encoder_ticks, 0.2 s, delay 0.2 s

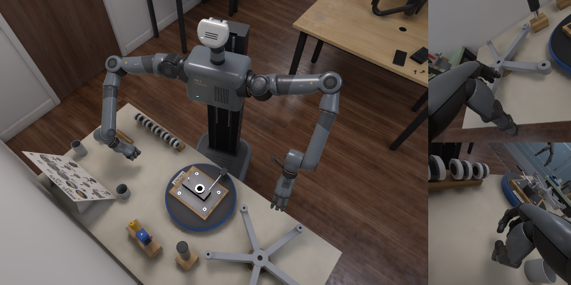R joints 13 84 -40 99 122 -61 -96, 397 -384 87, 0 1 -100, -6 100 1, 6, tips 18 30 108, 25 62 109, 6 44 75, -13 40 67. L joints 63 118 -101 115 -93 14 -166, 420 426 201, -1 0 -100, -100 0 1, 96, tips 17 13 122, 29 -106 123, 6 -107 125, -18 -107 121. Torso joints 612. Base. Camera 1021 329 1516, -50 -18 -84, -33 94 -1
2194,3001,1592,3174,3431,1358,952,6,18,30,108,25,62,109,6,44,75,-13,40,67,2763,3393,899,3357,995,2210,163,96,17,13,122,29,-106,123,6,-107,125,-18,-107,121,612,0,0,2048

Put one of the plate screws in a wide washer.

2116,3054,1607,3080,3516,1287,750,7,17,30,108,25,62,109,6,44,74,-13,40,67,2763,3394,900,3358,994,2211,163,96,17,13,122,29,-106,123,6,-107,125,-18,-107,121,612,0,0,2048
